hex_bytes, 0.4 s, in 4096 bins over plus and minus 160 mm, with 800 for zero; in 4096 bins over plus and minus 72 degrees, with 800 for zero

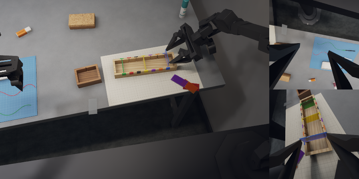R 135 708 480, -68 72 -16, -14 9 99, 59. L -346 558 270, 4 100 -4, -99 3 -13, 66. Camera 767, 0 90 43, 100 0 0

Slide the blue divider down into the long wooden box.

7F78088188008097FD2D7800800800800800800000
